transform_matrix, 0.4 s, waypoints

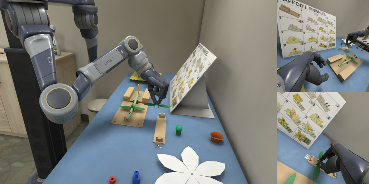R 500 -103 871, 1 0 -100, 100 0 1, 0, tips 15 38 124, 17 54 126, 7 45 63, -10 43 56, -22 42 51. L 391 252 855, -21 -76 -62, -97 26 0, 26, tips 15 -26 125, 24 -68 125, 6 -67 125, -10 -41 66, -21 -39 60. Base. Camera 524 -747 1182, -14 91 -39, 99 17 3
right matrix: 0.003 1.000 0.008 0.500 1.000 -0.003 -0.003 -0.103 -0.003 0.008 -1.000 0.871; gripper: 0.000; thumb: 0.015 0.038 0.124; index: 0.017 0.054 0.126; middle: 0.007 0.045 0.063; ring: -0.010 0.043 0.056; little: -0.022 0.042 0.051
left matrix: -0.159 -0.965 -0.206 0.391 -0.594 0.261 -0.761 0.252 0.788 0.001 -0.615 0.855; gripper: 0.026; thumb: 0.015 -0.026 0.125; index: 0.024 -0.068 0.125; middle: 0.006 -0.067 0.125; ring: -0.010 -0.041 0.066; little: -0.021 -0.039 0.060
base: 0.000 0.000 0.000

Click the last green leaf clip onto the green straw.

right matrix: 0.003 1.000 -0.002 0.410 1.000 -0.003 -0.003 -0.105 -0.003 -0.002 -1.000 0.868; thumb: 0.017 0.047 0.121; index: 0.018 0.045 0.123; ring: -0.011 0.044 0.055
left matrix: -0.160 -0.965 -0.205 0.391 -0.595 0.260 -0.760 0.252 0.787 0.000 -0.616 0.855; gripper: 0.025
